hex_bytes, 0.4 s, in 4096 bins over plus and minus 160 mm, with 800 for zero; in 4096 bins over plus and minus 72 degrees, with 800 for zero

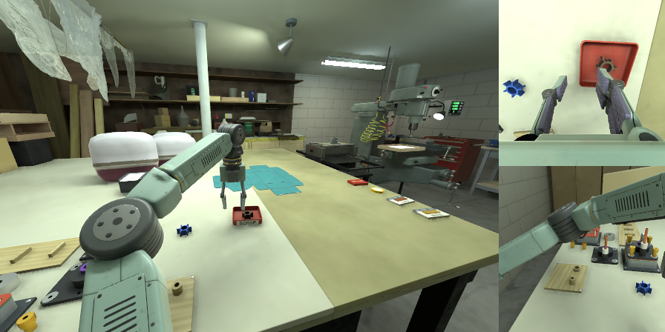R -57 297 539, 0 100 0, 99 0 13, 51. Base. Camera 371, 0 28 96, 100 0 0

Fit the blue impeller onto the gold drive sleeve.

6E63E67DF7FE80079D93A800800800
